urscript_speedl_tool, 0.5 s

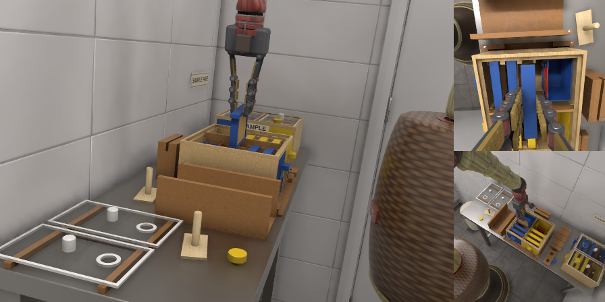R 48 135 1015, 2 99 10, -97 -1 26, 19. Base. Camera 349, 3 24 97, 99 -11 0

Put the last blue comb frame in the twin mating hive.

speedl(in_tool([0.006, 0.002, 0.067, 0.01, 0.08, 0.00]), a=5)
rq_move(231)
set_base([0.000, 0.000, 0.000])
